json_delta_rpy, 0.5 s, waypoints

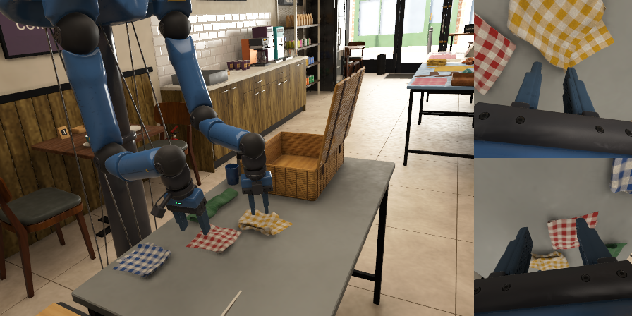R 433 -246 943, 0 26 -97, -100 -8 -2, 61. L 508 -5 890, 1 7 -100, 86 50 5, 32. Base. Camera 997 -924 1451, -49 80 -34, 87 49 -7

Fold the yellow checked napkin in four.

{"right": {"position": {"x": 0.1, "y": -0.2, "z": -0.1}, "rotation": {"roll": 0.0, "pitch": -0.1, "yaw": -0.1}}, "left": {"position": {"x": 14.1, "y": 1.2, "z": -3.7}, "rotation": {"roll": -3.0, "pitch": 0.6, "yaw": -34.8}, "grip": 0.37}, "base": {"forward": -0.1, "left": -0.1, "turn_left": 0.0}}
